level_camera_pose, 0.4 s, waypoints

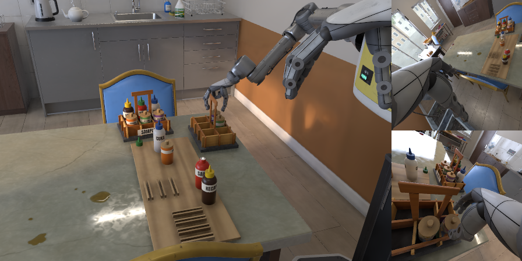R 101 641 1438, -6 99 -15, -94 0 34, 52, tips 13 16 134, 26 85 135, 7 85 136, -11 45 62. L 205 173 449, 0 100 0, 94 0 -34, 104, tips 9 10 133, 25 -112 135, 7 -113 135, -11 -113 131. Base. Camera 763, 1 47 88, 100 -1 0
R525660609494599485406500534052t500500500i500500500m500500500r500500500 L551543362500600500594500466104t500500500i500500500m500500500r500500500 B500500500

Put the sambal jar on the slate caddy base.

R524634608495599486406500533053t500500501i499501500m500501500r500498509
